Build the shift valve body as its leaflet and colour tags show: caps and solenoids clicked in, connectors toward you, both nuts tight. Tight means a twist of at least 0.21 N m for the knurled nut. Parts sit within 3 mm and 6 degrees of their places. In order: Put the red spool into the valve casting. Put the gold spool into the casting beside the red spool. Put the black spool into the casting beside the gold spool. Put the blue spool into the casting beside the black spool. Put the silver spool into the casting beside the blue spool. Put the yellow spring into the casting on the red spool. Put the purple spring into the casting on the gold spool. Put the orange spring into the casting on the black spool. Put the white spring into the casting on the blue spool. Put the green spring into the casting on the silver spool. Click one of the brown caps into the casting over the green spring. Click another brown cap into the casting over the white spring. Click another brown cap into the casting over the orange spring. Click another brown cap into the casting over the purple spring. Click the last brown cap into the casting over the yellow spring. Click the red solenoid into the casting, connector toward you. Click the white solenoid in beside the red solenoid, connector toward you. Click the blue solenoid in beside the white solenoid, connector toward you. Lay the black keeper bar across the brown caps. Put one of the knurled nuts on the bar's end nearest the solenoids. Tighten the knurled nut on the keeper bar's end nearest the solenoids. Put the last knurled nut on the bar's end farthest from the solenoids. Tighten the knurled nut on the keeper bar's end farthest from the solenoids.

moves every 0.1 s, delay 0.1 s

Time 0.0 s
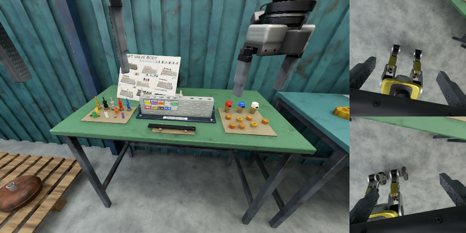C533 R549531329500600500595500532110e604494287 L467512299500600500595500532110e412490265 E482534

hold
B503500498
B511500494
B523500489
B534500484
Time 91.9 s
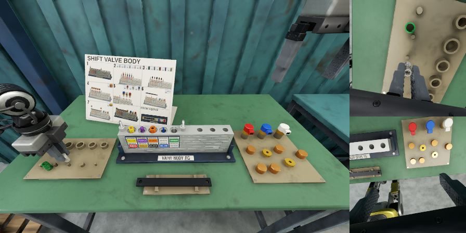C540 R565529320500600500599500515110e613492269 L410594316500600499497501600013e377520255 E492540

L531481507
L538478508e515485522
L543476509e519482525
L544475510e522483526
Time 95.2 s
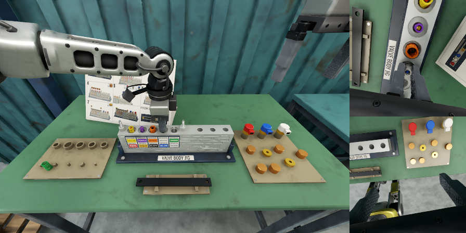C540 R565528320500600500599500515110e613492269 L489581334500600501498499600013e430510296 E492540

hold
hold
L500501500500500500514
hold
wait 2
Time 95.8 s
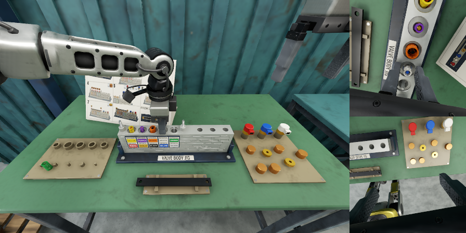C540 R565528320500600500599500515110e613492269 L489581334500600501498499600027e430510296 E492540

L500495500
L500488500
L497481499500500500510e498488496
L493478498e494486494
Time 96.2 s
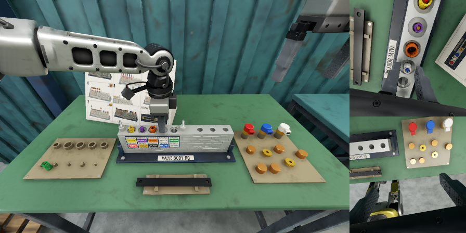C540 R565528320500600500599500515110e613492269 L489578334500600501498499600027e429509296 E492540

L485480497
L477486495
L467491493
L457493491
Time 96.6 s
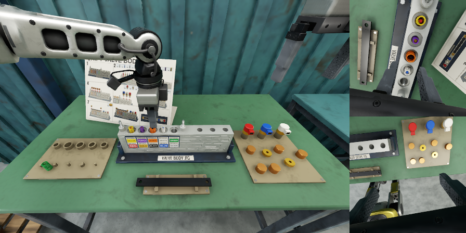C540 R565529320500600500599500515110e613492269 L481570332500600501498499600037e424504293 E492540

L450494490
L447494489
L448497489e461499474
L450502489e465502474
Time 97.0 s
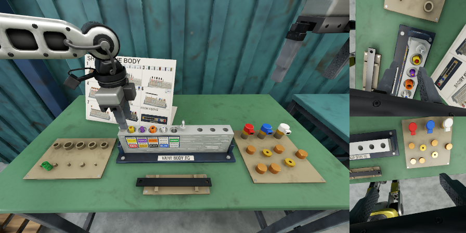C540 R565529320500600500599500515110e613492269 L457568327500600501498499600037e402503281 E492540

L452510490e467508474
L452517490e469513475
L451521490e471515474
L450523490
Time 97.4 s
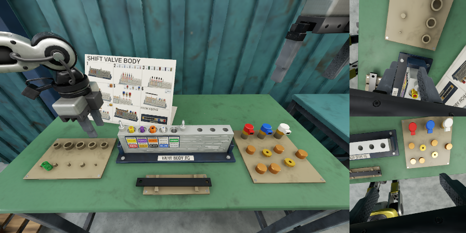C540 R565529320500600500599500515110e613492269 L439573323500600501498499600037e391506272 E492540

L450523490
L450523489
L450524489
L450523490
